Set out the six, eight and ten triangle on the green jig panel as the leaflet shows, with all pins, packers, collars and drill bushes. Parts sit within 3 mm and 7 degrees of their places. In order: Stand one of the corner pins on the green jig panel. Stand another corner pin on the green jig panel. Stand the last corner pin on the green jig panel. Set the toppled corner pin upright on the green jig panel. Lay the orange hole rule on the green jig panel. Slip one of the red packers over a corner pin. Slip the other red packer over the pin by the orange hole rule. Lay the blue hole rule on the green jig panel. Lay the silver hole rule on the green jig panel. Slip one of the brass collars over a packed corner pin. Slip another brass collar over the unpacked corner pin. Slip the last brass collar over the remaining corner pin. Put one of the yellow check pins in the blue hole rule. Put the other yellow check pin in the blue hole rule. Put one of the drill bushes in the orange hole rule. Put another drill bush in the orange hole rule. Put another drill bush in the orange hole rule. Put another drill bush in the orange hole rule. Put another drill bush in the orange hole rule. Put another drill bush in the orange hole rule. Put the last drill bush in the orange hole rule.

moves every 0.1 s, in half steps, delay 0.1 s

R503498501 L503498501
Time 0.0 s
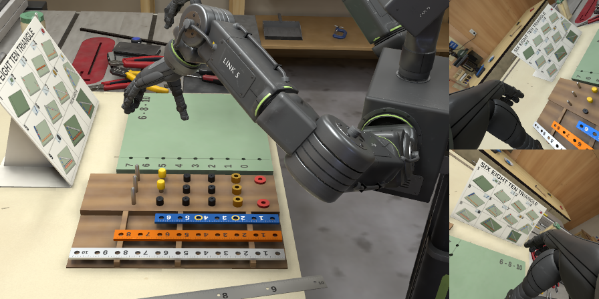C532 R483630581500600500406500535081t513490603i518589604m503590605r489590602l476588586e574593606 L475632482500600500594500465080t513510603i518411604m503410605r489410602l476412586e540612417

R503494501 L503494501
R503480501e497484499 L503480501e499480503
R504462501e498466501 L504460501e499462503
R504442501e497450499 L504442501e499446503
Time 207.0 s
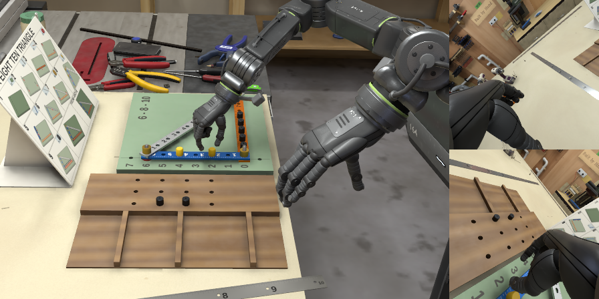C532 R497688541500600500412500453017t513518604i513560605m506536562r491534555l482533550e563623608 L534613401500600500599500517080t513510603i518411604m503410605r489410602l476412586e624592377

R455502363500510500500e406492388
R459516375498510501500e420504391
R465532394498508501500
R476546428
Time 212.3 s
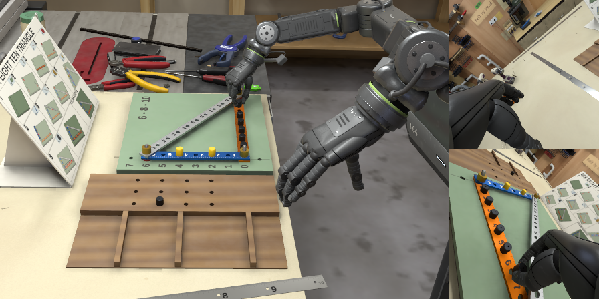C532 R518697614500600500419500441005t513527604i513551606m506538553r492535547l482534543e607636625 L535613401500600500599500517080t513510603i518411604m503410605r489410602l476412586e624592376

R503500497
R505504496
R505506496
R505508496
R503510497
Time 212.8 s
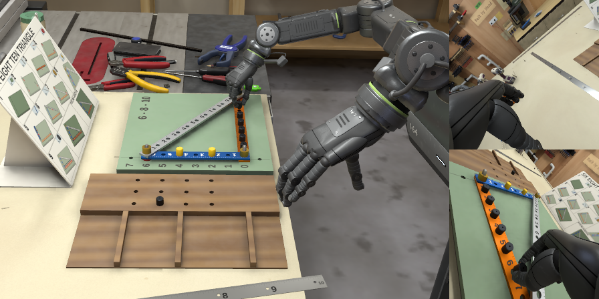C532 R518697614500600500419500441005t513527604i513551606m506538553r492535547l482534543e607636625 L535613401500600500599500517080t513510603i518411604m503410605r489410602l476412586e624592376

R504510499
R502510499
R502510499
hold
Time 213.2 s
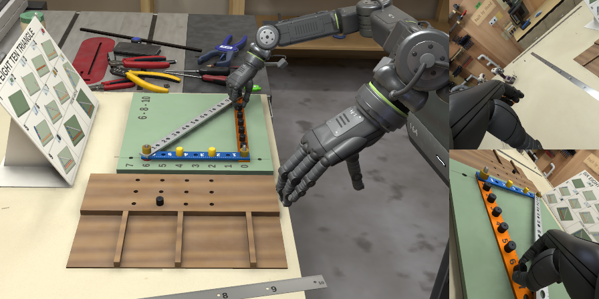C532 R518699614500600500419500441005t513527604i513551606m506538553r492535547l482534543e607636625 L535613401500600500599500517080t513510603i518411604m503410605r489410602l476412586e624592376

hold
hold
hold
Rt501506498i501494498r500501500
Rt500499500i500499500r500500499
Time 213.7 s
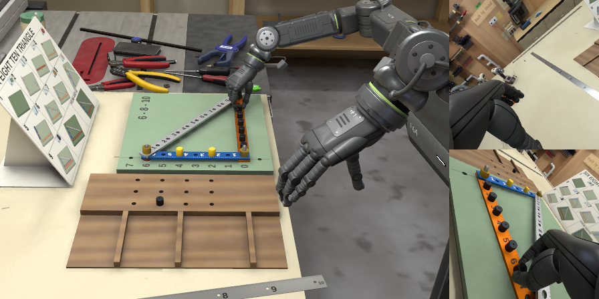C532 R518700613500600500419500441005t513527604i513551606m506538553r492535547l482534543e606635625 L535613401500600500599500517080t513510603i518411604m503410605r489410602l476412586e624592376

Ri500501500r500499500
Rt500499500i500502500r500499500
Rt500498500i500502500
R502494499t500501500i500499500
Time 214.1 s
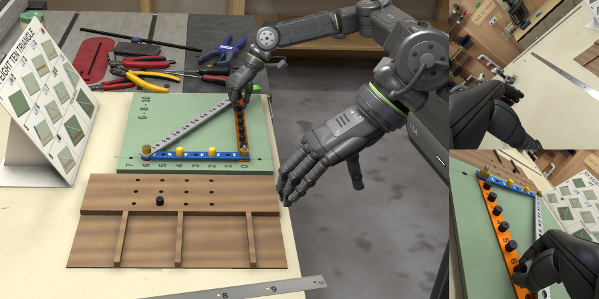C532 R518700613500600500419500441008t513525604i513553606m506538553r492534547l482534543e606635625 L535613401500600500599500517080t513510603i518411604m503410605r489410602l476412586e624592376

R502476499t500495500i499505500m500500501r500500501l500500501
R501456496t500495500i500507500m500500502l500499503
R492440475500502500500t500495500m500499506r500500504
R482436451t500497500m500499504l500499505
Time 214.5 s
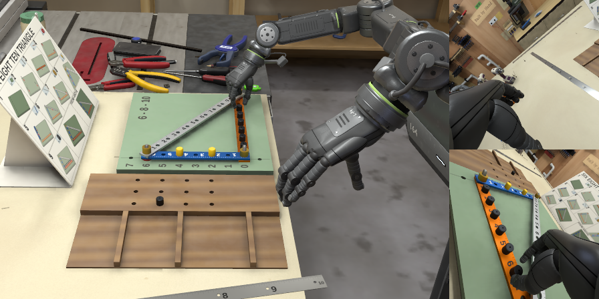C532 R518697613500600500419500441013t513521605i512557606m506537554r492534548l482534544e607635625 L534613401500600500599500517080t513510603i518411604m503410605r489410602l476412586e624592376

R464450417500504500500m499500505
R451468390500504500500m499500504r500500504l501500503
R443486371500506500500r500499504
R443494363498506501500m500500502r500499503
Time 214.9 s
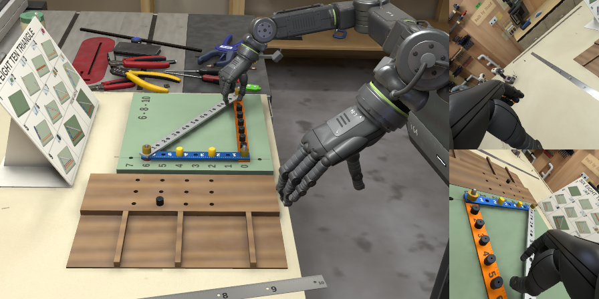C532 R512689600501600500418501443017t512519604i513560606m505536561r492534553l482533549e603633625 L535613401500600500599500517080t513510603i518411604m503410605r489410602l476412586e624592377

R442498361498506501500l500500501
R442498361499506503500r500500501
R442498361499506503500e391466462 Le498500501
R442498361499508503500
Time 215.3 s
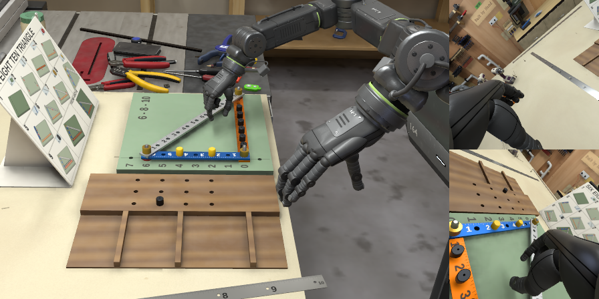C532 R503688580501600500416501445017t512518604i513560606m505536562r492533555l482533550e588629622 L534613401500600500599500517080t513510603i518411604m503410605r489410602l476412586e624592376

R443498363
R441498364500508500500
R440498362
R440498362500508500500
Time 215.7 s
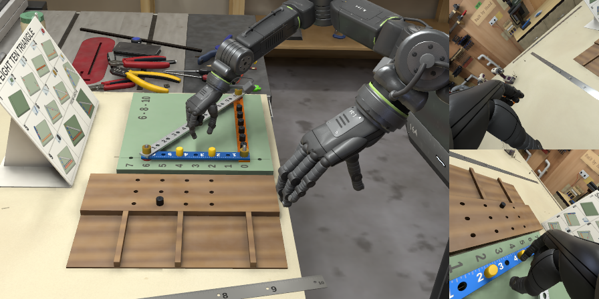C532 R492688555501600500414501449017t512518604i513560606m505537562r492533556l482533550e570623613 L535613401500600500599500517080t513510603i518411604m503410605r489410602l476412586e624592376

R442498361499508503500e396484400
R443498363499508503500e404486393
R441498364499506503500e412492386
R441502366501506502500e420498379
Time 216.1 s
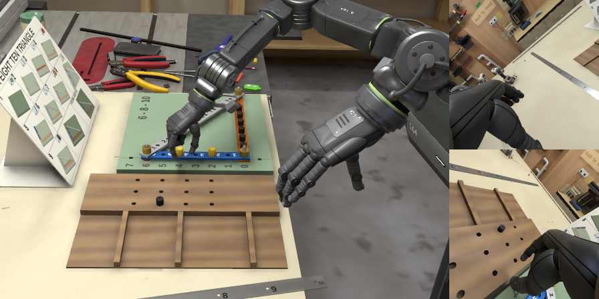C532 R483688535501600500412501452017t512518604i513560606m505537562r492533556l482533550e553620598 L534613401500600500599500517080t513510603i518411604m503410605r489410602l476412586e624592376

R447516376501506502500
R453530395501506502500
R468544428
R483548459
